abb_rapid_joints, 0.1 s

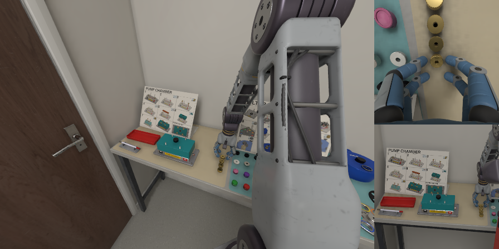R joints 24 30 120 0 29 -74, 713 -190 16, 1 0 -100, 64 76 0, 33, tips 18 -24 147, 18 24 147, -18 23 146, -18 -23 146. Torso joints 410. Base. Head -18 33. Camera 297 162 541, 80 -26 -54, -31 -95 0
MoveAbsJ [23.8,30.4,120.1,0.2,29.2,-73.9], vmax, fine, tool0;
g_MoveTo 32.7;
Set_thumb [18.4,-24.4,146.9];
Set_index [18.4,24.3,147.0];
Set_middle [-18.4,22.8,146.3];
Set_ring [-18.4,-22.8,146.2];
Set_torso [409.6];
Set_base [0.0,0.0,0.0];
Set_head [-18.3,32.9];

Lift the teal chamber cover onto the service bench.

MoveAbsJ [23.8,29.1,120.0,0.2,30.6,-73.9], vmax, fine, tool0;
g_MoveTo 35.3;
Set_thumb [18.4,-26.4,146.0];
Set_index [18.4,26.3,146.0];
Set_middle [-18.4,25.8,146.3];
Set_ring [-18.4,-25.8,146.2];
Set_head [-18.1,32.9];
